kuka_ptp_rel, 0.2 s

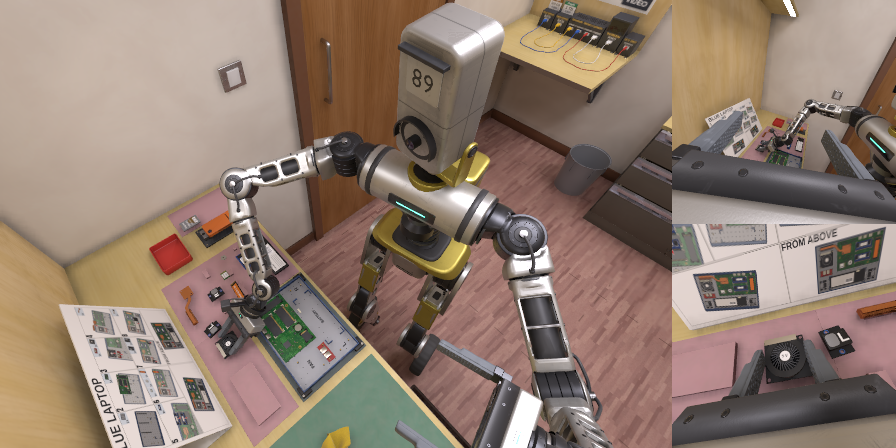R joints 76 47 -121 96 7 -53 -66, 545 -283 29, 75 -16 -64, -21 -98 0, 54. L joints 62 40 -8 86 -54 89 -38, 453 205 530, 5 -100 -7, -100 -4 -3, 110. Torso joints 459. Base. Camera 596 182 1020, -46 -38 -80, -61 79 -3

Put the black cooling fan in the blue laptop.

R: PTP_REL {A1 2.36, A2 0.86, A3 0.44, A4 4.07, A5 2.40, A6 -2.78, A7 -1.99}
R: GRIP(50.2)
L: PTP_REL {A1 0.02, A2 -0.01, A3 -0.01, A4 -0.08, A5 0.00, A6 0.03, A7 -0.04}
